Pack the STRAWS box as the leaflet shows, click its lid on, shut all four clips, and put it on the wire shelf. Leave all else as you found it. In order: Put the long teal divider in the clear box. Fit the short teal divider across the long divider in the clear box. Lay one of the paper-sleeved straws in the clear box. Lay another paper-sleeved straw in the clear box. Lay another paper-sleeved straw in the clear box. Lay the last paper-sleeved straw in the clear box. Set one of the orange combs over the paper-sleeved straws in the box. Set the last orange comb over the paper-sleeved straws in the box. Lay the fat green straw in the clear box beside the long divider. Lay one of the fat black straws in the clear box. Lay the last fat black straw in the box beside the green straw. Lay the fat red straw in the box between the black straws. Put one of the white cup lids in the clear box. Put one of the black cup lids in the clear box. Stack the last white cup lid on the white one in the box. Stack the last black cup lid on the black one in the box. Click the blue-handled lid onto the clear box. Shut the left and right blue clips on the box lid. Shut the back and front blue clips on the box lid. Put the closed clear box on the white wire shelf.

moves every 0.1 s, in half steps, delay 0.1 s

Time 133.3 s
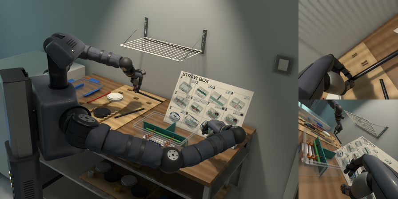C525 R576698577484587547470450581026t515526624i524567625m506567625r490540566l478539559e528677497 L492698692497600504448502415000t515463625i516443626m506455565r490458557l478459552e403637684

L521502398487502509500e556482486
L521500398489502509500e560482482
L521500398489502509500e563482479
L523502398489502509500e563484477
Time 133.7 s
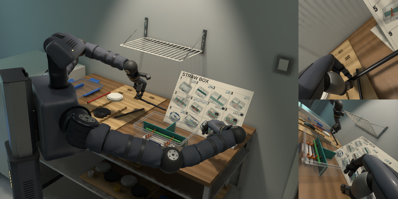C525 R576698577484587547470450582026t515526624i524567625m506567625r490540566l478539559e528677497 L496698669490599496447491416000t515463625i516443626m506455565r490458557l478459552e416632680

L523502398489502509500e567490473
L521500398489500509500e568490469
L521500398489500509500e566490465
L523500398487502509500e567492461
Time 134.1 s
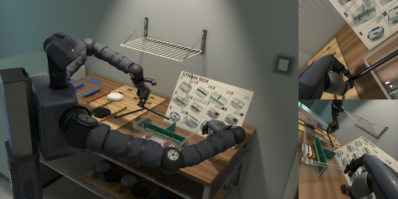C525 R576698577484587547470450582026t515526624i524567625m506567625r490540566l478539559e528677497 L501699646484598488448481417000t515463625i516443626m506455565r490458557l478459552e430630673

L523502398487502509500
L521502398489502509500
L521506400489502509500
L520514408487502509500e557508454
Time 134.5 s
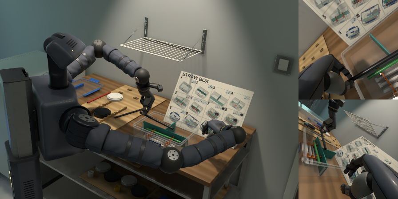C525 R576698577484587547470450582026t515526624i524567625m506567625r490540566l478539559e528677497 L505699623477595480448471420000t515463625i516443626m506455565r490458557l478459552e445630663

L517524421489500509500
L509532453491500505500
L504532482
L500520500498500500500
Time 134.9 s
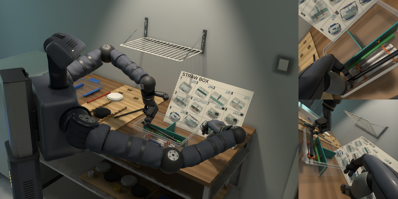C525 R577698577484587547471450581026t515526624i524567625m506567625r490540566l478539559e528677497 L508705609472592474449462422000t515463625i516443626m506455565r490458557l478459552e452634658

hold
L500500500
hold
L500500500
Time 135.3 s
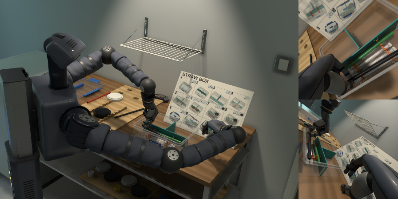C525 R576698577484587547470450581026t515526624i524567625m506567625r490540566l478539559e528677497 L508706609472592474450462422000t515463625i516443626m506455565r490458557l478459552e452634658

L500506502492500503500
L500514504485500506500
L500522504481500508500
L498524502479500510500
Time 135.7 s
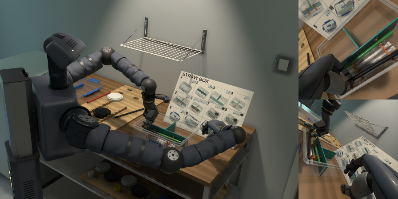C525 R576698577484587547470450581026t515526624i524567625m506567625r490540566l478539559e528677497 L508709609468588465451453426000t515463625i516443626m506455565r490458557l478459552e451638660

L498522500489498509500
L498518496499498508500
L499510494503498506500
Lt502494498i501506498r500499500
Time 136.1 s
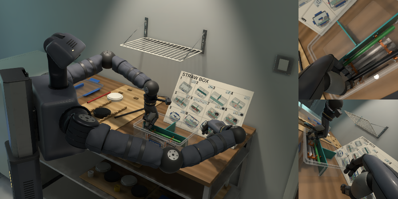C525 R576698577484587547470450581026t515526624i524567625m506567625r490540566l478539559e528677497 L507713608463584461455447428000t515463625i516443626m506455565r490458557l478459552e453642660

L500500502t500498499i500502499r500499500
L502500504t500501500i500499500r500501500
Lt500502500i500498500r500501500
Lt500503500i500497500
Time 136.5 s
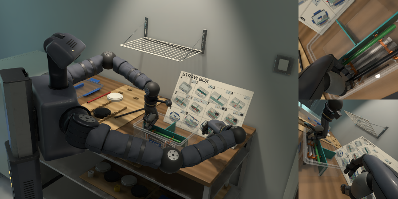C525 R576698577484587547470450581026t515526624i524567625m506567625r490540566l478539559e528677497 L507713609463584461456447427001t515465625i516442626m506455565r490459557l478459552e453642660

Lt500504500i499495500
Lt500505500i499495500m500502503r500500502l500501502
Lt500503500m500501505r500501506l500502505
L500498500m500500505
